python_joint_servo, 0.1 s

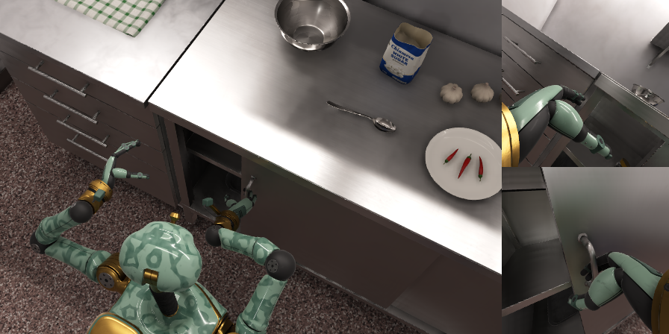R joints 130 8 67 115 60 77 -1, 441 29 627, 56 54 -63, 70 -71 0, 39, tips 13 13 104, 18 66 106, 3 65 105. L joints 147 103 97 141 80 67 -58, 330 255 815, 74 -67 -10, -67 -73 -8, 81, tips 13 10 103, 18 -89 104, 3 -89 105. Torso joints 238. Camera -155 -306 2114, 41 20 -89, 48 -88 2
right.servo_j([2.274, 0.131, 1.166, 2.015, 1.054, 1.338, -0.013])
right.gripper.move(0.039)
right.move_thumb(0.013, 0.013, 0.104)
right.move_index(0.018, 0.066, 0.106)
right.move_middle(0.003, 0.065, 0.105)
left.servo_j([2.570, 1.802, 1.699, 2.463, 1.402, 1.173, -1.017])
left.gripper.move(0.081)
left.move_thumb(0.013, 0.010, 0.103)
left.move_index(0.018, -0.089, 0.104)
left.move_middle(0.003, -0.089, 0.105)
torso.move(0.238)

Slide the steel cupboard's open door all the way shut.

right.servo_j([2.225, 0.040, 1.190, 1.915, 0.974, 1.215, -0.069])
right.gripper.move(0.038)
right.move_index(0.018, 0.060, 0.105)
left.servo_j([2.571, 1.804, 1.700, 2.463, 1.404, 1.172, -1.019])
